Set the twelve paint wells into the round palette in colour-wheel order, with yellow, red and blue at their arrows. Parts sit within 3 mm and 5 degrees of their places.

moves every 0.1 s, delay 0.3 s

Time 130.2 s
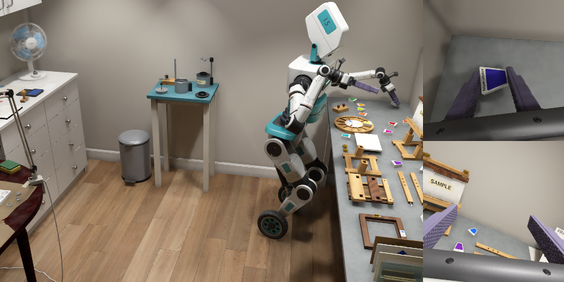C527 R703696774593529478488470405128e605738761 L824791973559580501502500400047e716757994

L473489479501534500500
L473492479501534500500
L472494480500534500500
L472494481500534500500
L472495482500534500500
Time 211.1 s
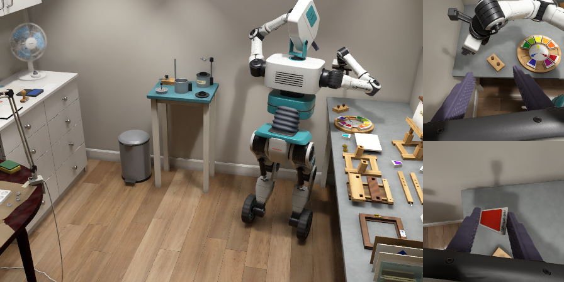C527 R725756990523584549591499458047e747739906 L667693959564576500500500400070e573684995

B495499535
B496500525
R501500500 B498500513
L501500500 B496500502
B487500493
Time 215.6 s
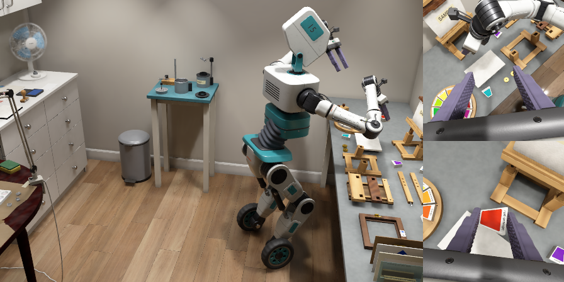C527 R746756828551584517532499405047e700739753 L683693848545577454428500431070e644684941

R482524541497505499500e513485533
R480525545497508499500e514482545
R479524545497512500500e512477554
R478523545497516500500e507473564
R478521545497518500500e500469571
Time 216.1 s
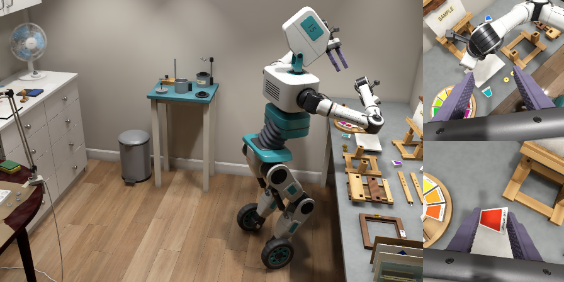C527 R740764841553584512528496404047e704734763 L683693848545577454428500431070e644684941

R478522544497520500500e491471574
R479523540498521500500e482478572 Le500501500
R485524529499515499500e482491552
R492523515500508500500e489502526
R497515505501503501500
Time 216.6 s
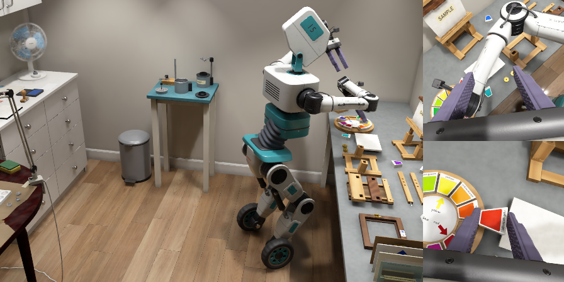C527 R729777865554584489497489401047e706720799 L683693848545577454428500431070e644684941

R499505501501501500500
hold
hold
R501508500
R501515500
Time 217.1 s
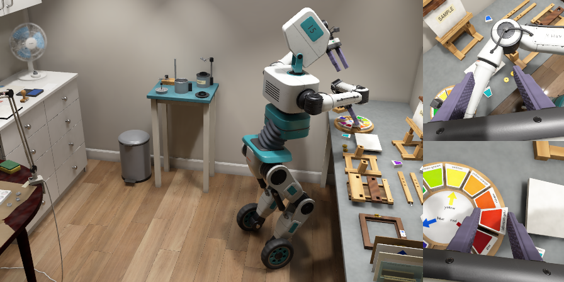C527 R724786874552583480481488403047e700718814 L683693848545577454428500431070e644684940

R500515501
R499511501
R500506502
R501502504
R501502503502500500500
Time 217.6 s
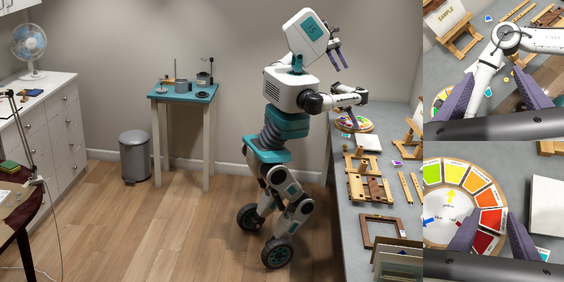C527 R725791874552583480481488403047e700721814 L683693848545577454428500431070e644684941

R500503500506500499500
R500504500508500499500
R500503499508500499500
R499501500505500499500
hold
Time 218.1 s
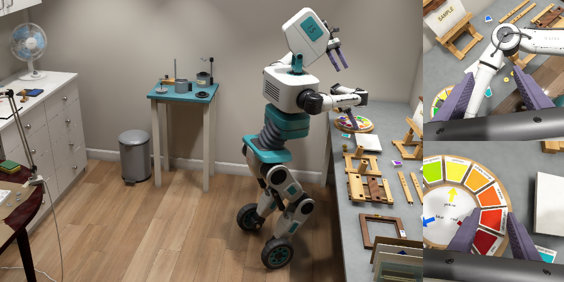C527 R725793874552583483481492402047e700722813 L683693848545577454428500431070e644684941

hold
hold
R500500500500500500523
hold
hold
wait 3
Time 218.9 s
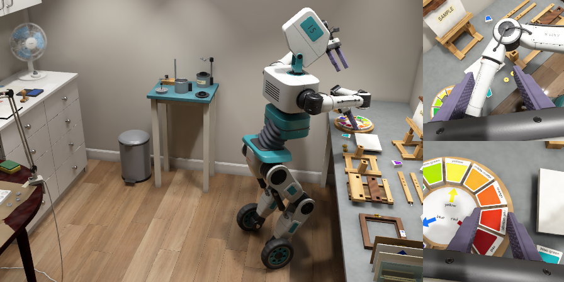C527 R725794874554584489481500402047e702723809 L683693848545577454428500431070e644684941

hold
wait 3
R500494500
R501486499
R503476491500496500500
R506471480500491500500
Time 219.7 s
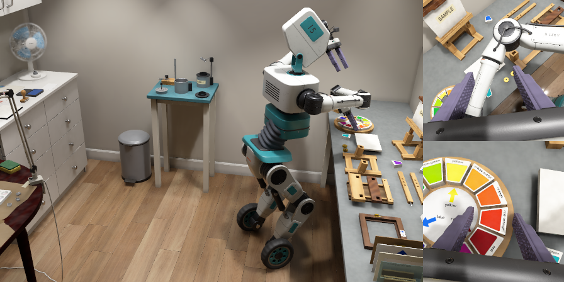C527 R725794874554584489481500402070e702723809 L683693848545577454428500431070e644684941

R511474465500485499500
R515480454500479499500
R516487448500475499500
R515491447500474498500e494489410
R514494446500473498500
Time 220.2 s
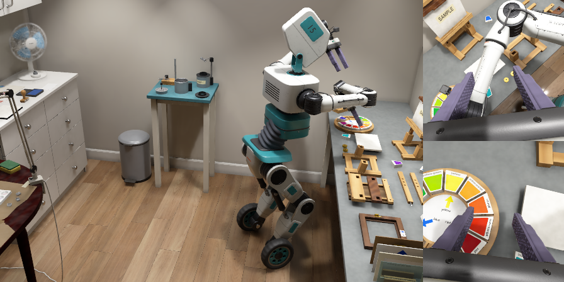C527 R727782866555583497494500400070e707716795 L683693848545576454428500431070e644684941

R514496446500473499500
R515498446500473499500
R514499448501473499500e450501426
R512500451501475499500e450499441
R511500455501477498500
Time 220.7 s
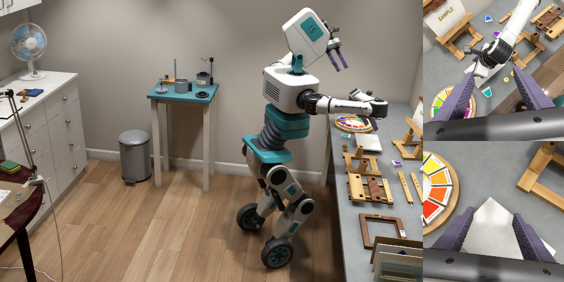C527 R735777837552581525543500410070e700712746 L683693848545576454428500431070e644685941

R510502458501478499500
R510502458500479499500
R510502457500479499500
R510504456501478499500
R509506454501477499500
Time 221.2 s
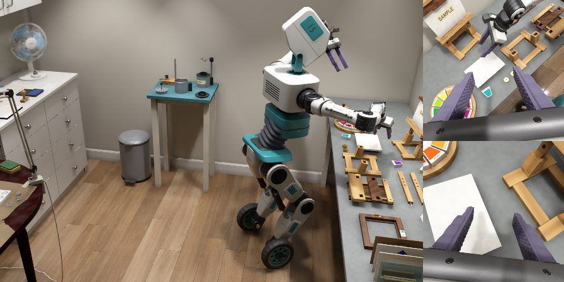C527 R741777811537580548578501438070e675714716 L683693848545577454428500431070e644684941

R509509451501476499500
R510513449502476499500
R509518456502478499500
R506522471501484499500
R503519485500490499500
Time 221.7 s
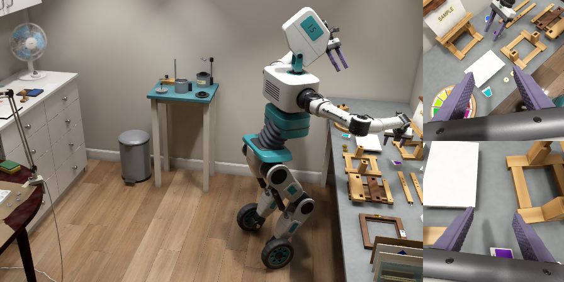C527 R747780786515578561597501475070e669716712 L683693848545577454428500431070e644684941

R501510494
Re503496501
R500501500499500500500
hold
hold
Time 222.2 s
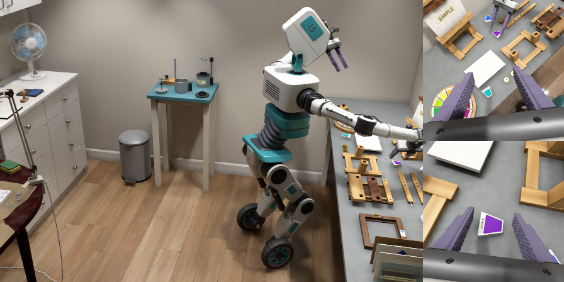C527 R749788771500576565600500500070e677719718 L683693848545577454428500431070e644684941

hold
R500507500
R500514500
R500518500
R500517500500500500460
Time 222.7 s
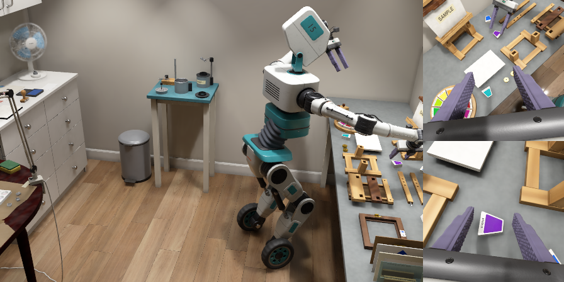C527 R749789771500577564600500500070e677718718 L683693848545577454428500431070e644684941

R500512500500500500460
R500506500500500500460
R500501500500500500460
R500500500500500500460
R500500500500500500490
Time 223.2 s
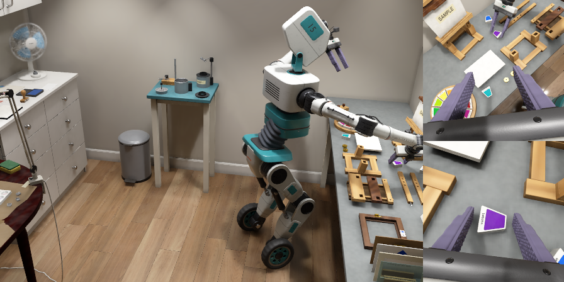C527 R749797772500577564600500500064e679720719 L683693848545577454428500431070e644684941

R500500500500500500490
R500500500500500500490
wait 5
R499489501
R499476504
R496462514500501500500
R492454526500502501500
R487457538500503501500
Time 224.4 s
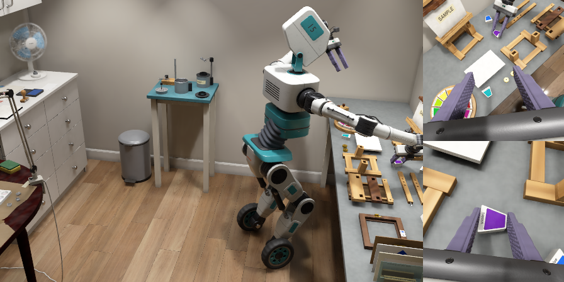C527 R749794772500576564600500500047e678720719 L683693848545577454428500431070e644684941

R484467546500503501500
R484475551501503502500
R483481554501503502500
R482487556501503502500e509493508
R481490556501504502500e513492510
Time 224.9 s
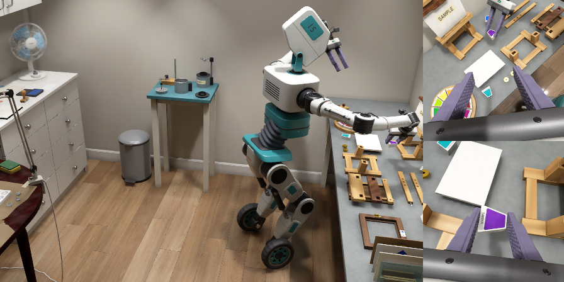C527 R743773790502577564600501496047e674715715 L683693848545577454428500431070e644684941

R481492556501504502500e516491514
R481495557501503502500e521492519
R482497557501503502500e522492521
R481498556501503502500
R481499556501503502500
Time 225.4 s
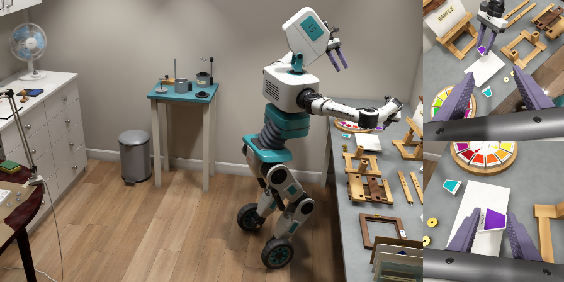C527 R733768821504577564599505489047e680711720 L683693848545577454428500431070e644684941

R481500557
R481502557500502502500
R481503556500503502500e523487544
R482505556501502501500e520486548
R482507556501501501500
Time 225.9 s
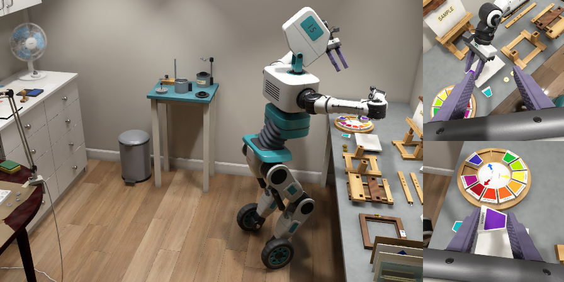C527 R723767852504577564599508485047e694706736 L683693848545577454428500431070e644684941

R482511556501501502500
R482514555
R483522551501501501500
R485528545e504510549
R491531530e501511537
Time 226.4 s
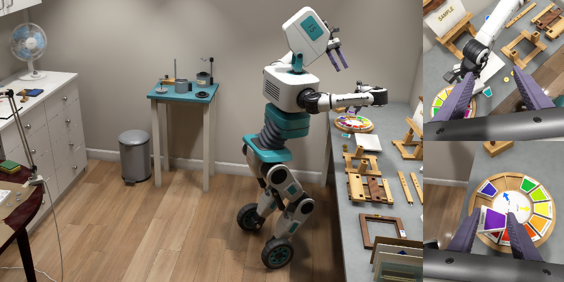C527 R713771883503576564598511482047e705701764 L683693848545577454428500431070e644684941

R497528515500501500500e501514519
R500517504e501511506
Re500502501
R501500499500500500500
hold
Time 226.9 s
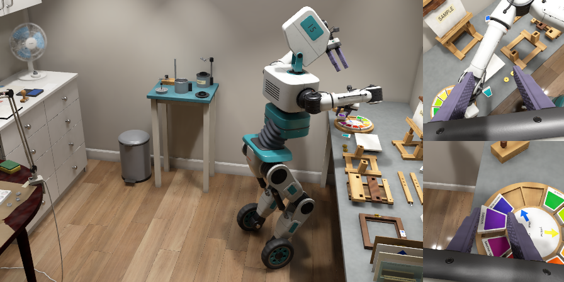C527 R707785901503576565598512482047e707707786 L683693848545577454428500431070e644684941

hold
hold
hold
R500508499
R500515499
R500516500
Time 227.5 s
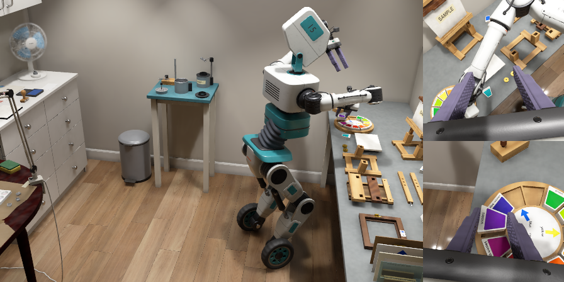C527 R707786901503576565597512481047e707707787 L683693848545577454428500431070e644684941

R501511500
R502505500
R503502499
R502503499499500497500
R501503500499500494500
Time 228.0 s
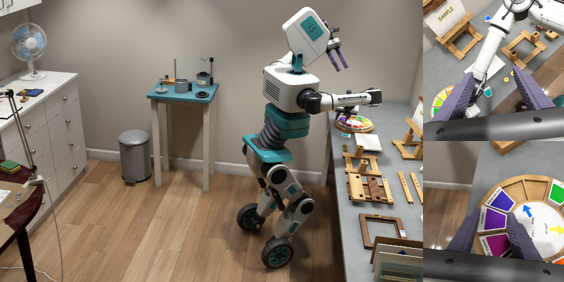C527 R707792900503576565597512481047e708711787 L683693848545577454428500431070e644684941

R500503500499500492500e499495506
R499503500499500492500
R500502500499500495500
hold
hold
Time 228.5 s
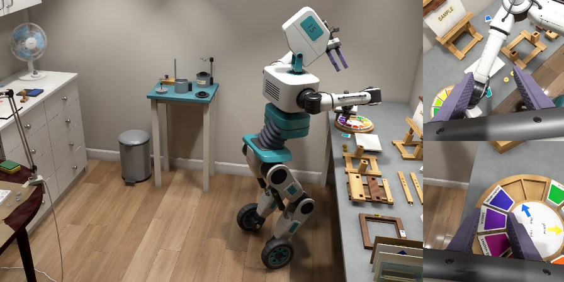C527 R708793900510576564598503481047e707710789 L683693848545577454428500431070e644684941

R500500500500500500523
hold
hold
hold
hold
hold
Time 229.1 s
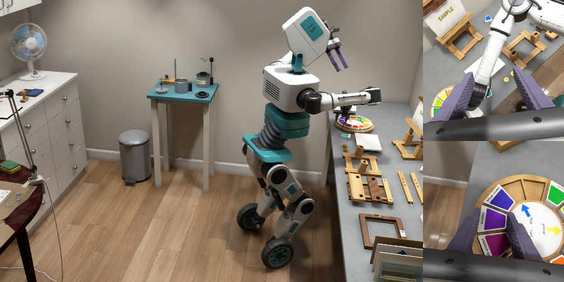C527 R707794900512577563598500481055e707710790 L683693848545577454428500431070e644684941

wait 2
R500494500e499491501
R500487498
R497479488500501500500
R493475475
R491478459499502500500
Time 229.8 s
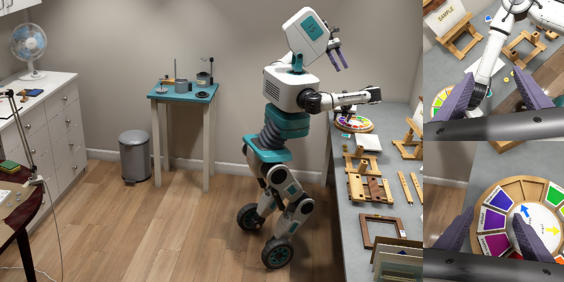C527 R708792900512576563598500481070e707709790 L683693848545577454428500431070e644684941

R489483447499503501500e496486450
R489488442499504501500e492487447
R491492440498504500500
R493494439498504500500
R496496439498504501500e477499439
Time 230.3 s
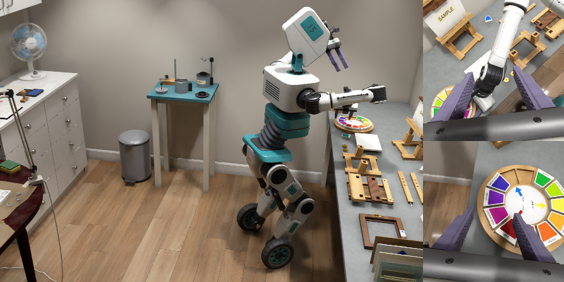C527 R703781880515577562597500477070e706701773 L683693848545576454428500431070e644684941

R499497438498505501500e469500438
R501497438498505501500e461511435
R505498439498505501500e453525434
R509500439498505501500e445532440
R513501439498505501500
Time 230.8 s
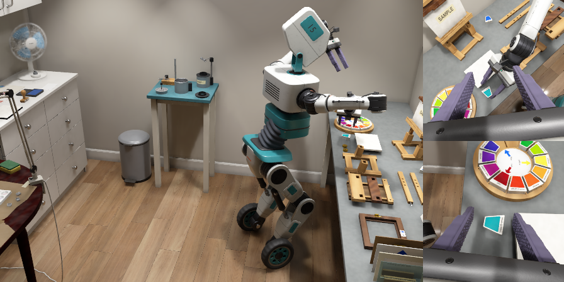C527 R701777847520578559595500469070e695699740 L683693848545576454428500431070e644684941

R518501439498506501500
R524500441498506501500
R529501444498505501500
R533502447498505501500e470516491
R537503449497506501500e482513495
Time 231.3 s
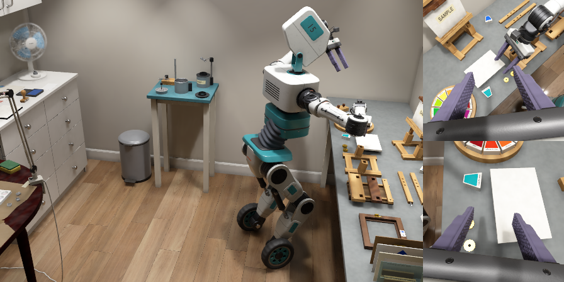C527 R707776814525580555591500459070e664715710 L683693848545576454428500431070e644684941

R542502452498506501500e495505499
R545502455498505500500
R547503459498505500500
R549504462498505500500
R551505465498505500500
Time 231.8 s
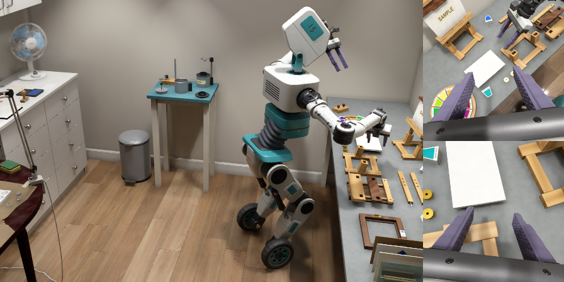C527 R727777787528581551587501450070e649723705 L683693848545577454428500431070e644684941

R552505467499505500500
R553507469499505500500
R554509471498505500500
R555512473498505500500
R553515476498505500500
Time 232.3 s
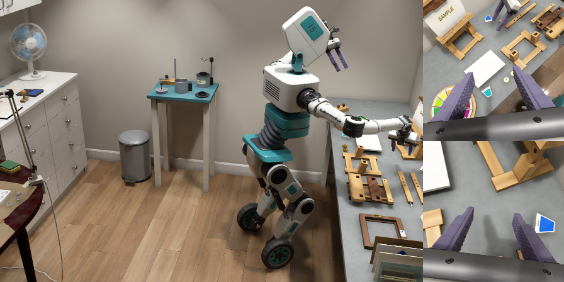C527 R754779767531583547582501443070e661716708 L683693848545577454428500431070e644684941

R540518483499504500500
R526519490499503500500
R512512495
R504505499
hold
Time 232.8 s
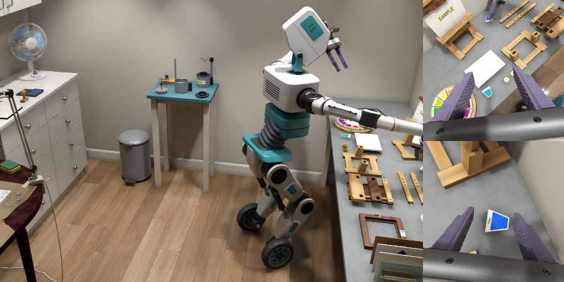C527 R779787755533584543578501438070e682712722 L683693848545577454428500431070e644684941

R500500500
R500501500
R500507500
R500514500
R500518500
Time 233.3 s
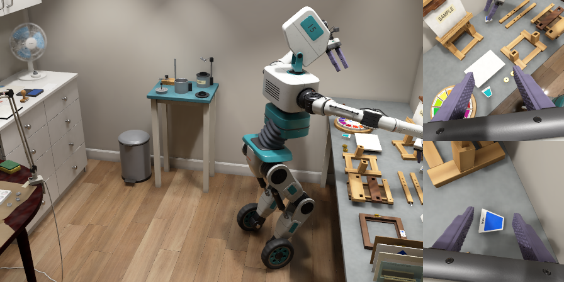C527 R781789754534584542578500437070e685714725 L683693848545577454428500431070e644684941

R500517501500499499460
R500512500500500499460e503502503 Le500501500
R500506500500500500460
hold
R499500500500500500460
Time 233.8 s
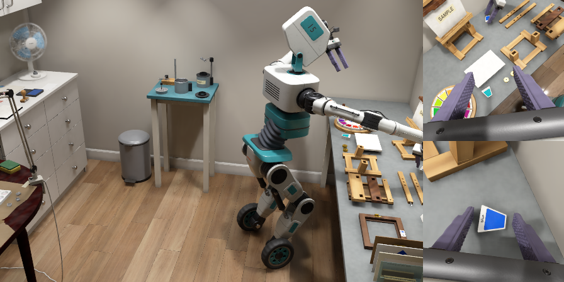C527 R781797754534584542578500437070e686717726 L683693848545577454428500431070e644684941

R499500500500500500490
R500500499500500500490
R500500499500500500490
R500500500
hold
hold
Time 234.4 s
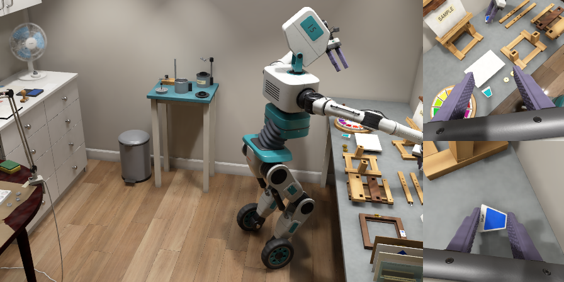C527 R781797754534584542578500437047e687716727 L683693848545577454428500431070e644684941

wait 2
R496490502
R490479506
R475472515500500501500
R461472524
R453476530501500501500
R450482533
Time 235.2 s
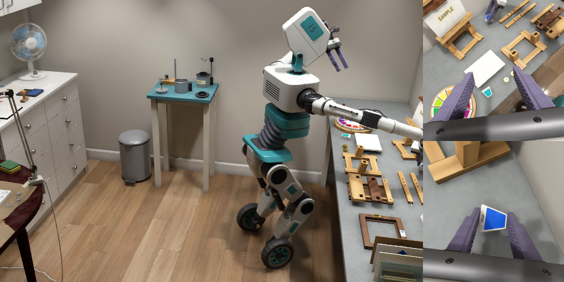C527 R778792756535584542578500437047e684714724 L683693848545577454428500431070e644684941

R450487535501501502500
R451490537
R452492540501502501500
R453494541502502501500
R456495543502502502500
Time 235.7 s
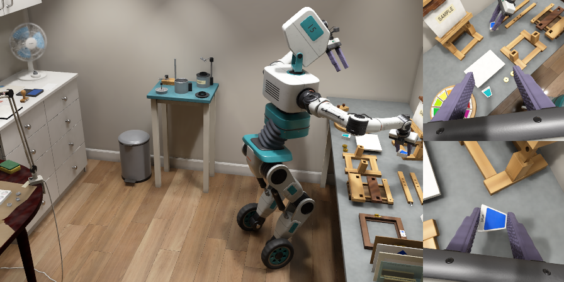C527 R753781773534584542577501436047e665714710 L683693848545577454428500431070e644684941

R458496545501503502500
R460497548501503502500
R464498550502504502500
R468499552502505502500
R471499554502505502500e547476531
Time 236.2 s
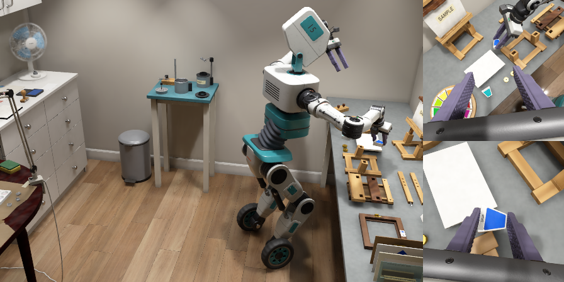C527 R729778797535584541573503432047e660717708 L683693848545577454428500431070e644684941

R476499556502506502500e554473544
R481499558502507501500e557476560
R485500559501507501500e553480569
R489500560502507501500e544487575
R494501561502507501500e534493576
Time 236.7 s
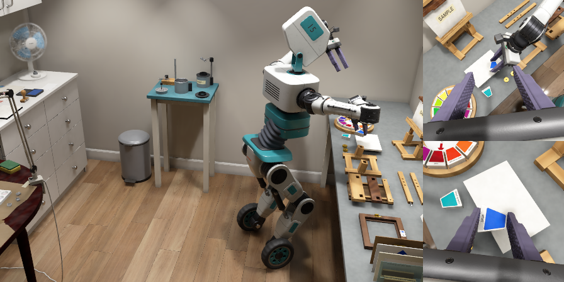C527 R713777826537584540566506425047e682706723 L683693848545577454428500431070e644684941

R498501562502507501500e524497576
R501501561502508501500e515501573
R504501561502508501500e508504567
R507502560502507500500e502506562
R510503560502507500500e496508561
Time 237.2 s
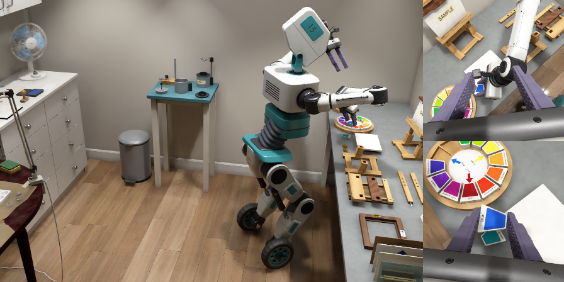C527 R710778859541584536555508417047e704700763 L683693848545577454428500431070e644684941

R513504559501507500500e492510557
R516505559501507500500e488513554
R518508558502507500500e484516552
R518510555502507500500e480518549
R515513542501506499500e480517540
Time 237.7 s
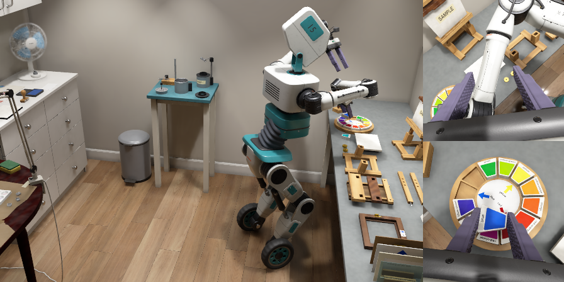C527 R715780892545584531542510410047e705703799 L683693848545577454428500431070e644684941

R511514526501504499500
R508509512
R505503503
hold
hold
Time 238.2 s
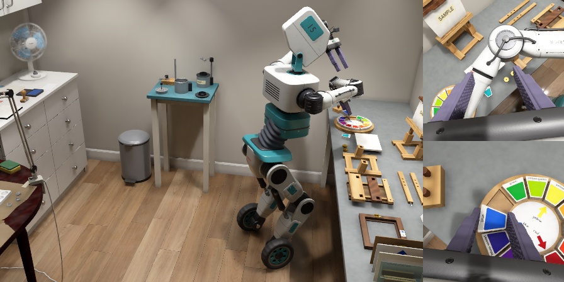C527 R721786915548584527532512406047e695712823 L683693848545577454428500431070e644684941

hold
hold
R500507500
R500514500
R500515500
R501511499
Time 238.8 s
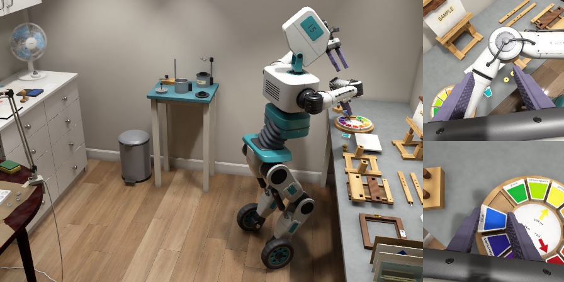C527 R722787915548583527532512406047e695713823 L683693848545577454428500431070e644684941

R501506498
R501502496
R501502497497500499500
R501503500494500498500
R501504501492501497500
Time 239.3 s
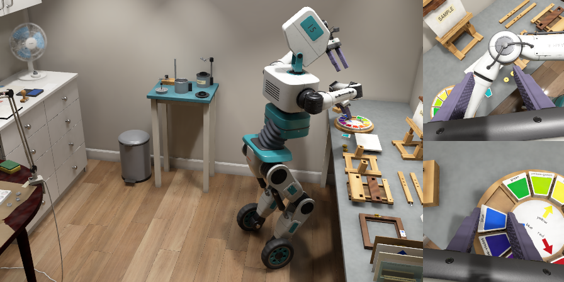C527 R722793914548583527532512406047e694716824 L683693848545577454428500431070e644684941

R500503501493500497500
R500501500496500498500
hold
hold
R501501500500500500523
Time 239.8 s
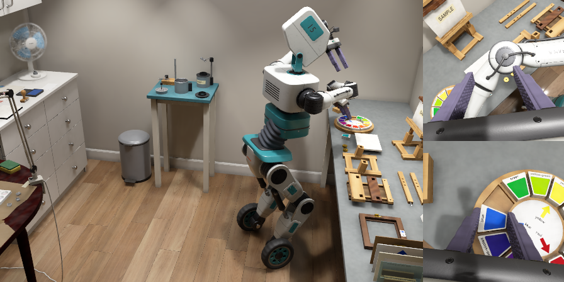C527 R722794914551584518532500405047e690717829 L683693848545577454428500431070e644684941

hold
hold
hold
hold
hold
hold
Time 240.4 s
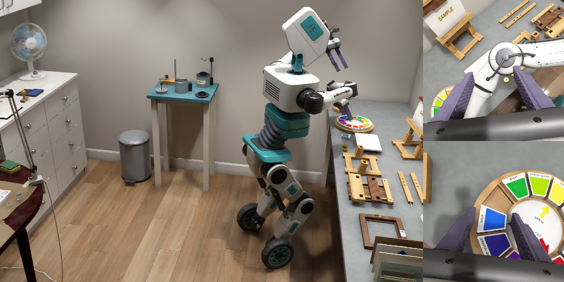C527 R723794914552584518532500405070e690717830 L683693848545577454428500431070e644684941

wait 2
R499493500
R498486500
R490482496
R478482492500499500500
R465485489500497499500
R456490486500495499500
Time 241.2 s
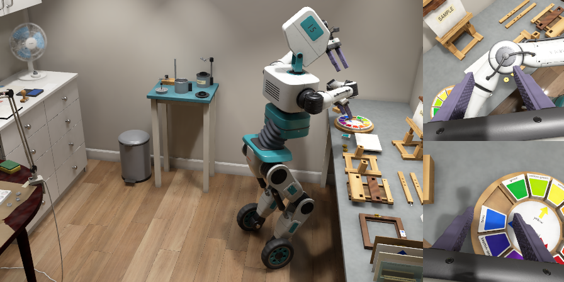C527 R722791914552584518532500405070e690716830 L683693848545577454428500431070e644684941

R452492485500492498500
R451491485500489498500
R451490486501486498500e502483493
R451490487502483497500
R451489487502481497500
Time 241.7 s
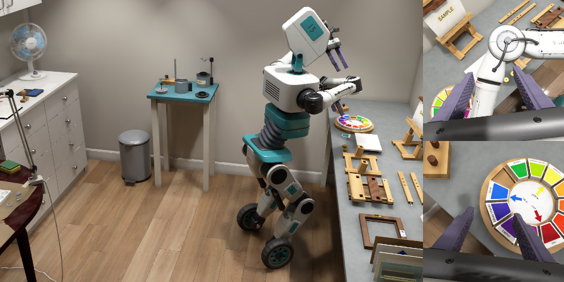C527 R703784908552582523540500408070e693708825 L683693848545577454428500431070e644684941

R452488488502481497500
R461490490502483497500
R472493493501487498500
R486497497501493500500
hold
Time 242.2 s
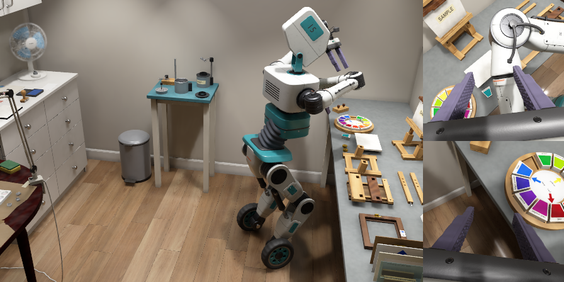C527 R676778901546578542567500426070e694700822 L683693848545577454428500431070e644684941

hold
hold
R500500500 L502489500500501500500
L507479500500504500500
L520482500500515500500
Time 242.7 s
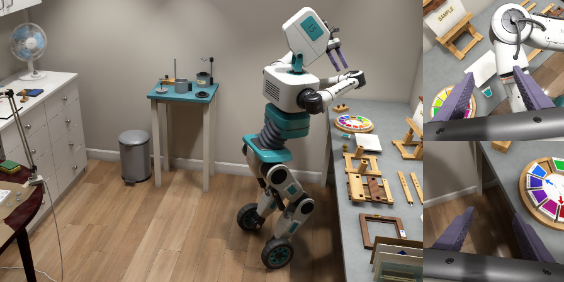C527 R668776899542576549576500434070e694698821 L683693848545577454428500431070e644684941

L533493501500526500489
L534507501500531500500
L527518500500532500500
L519532500500532499500
L515544501500531499500
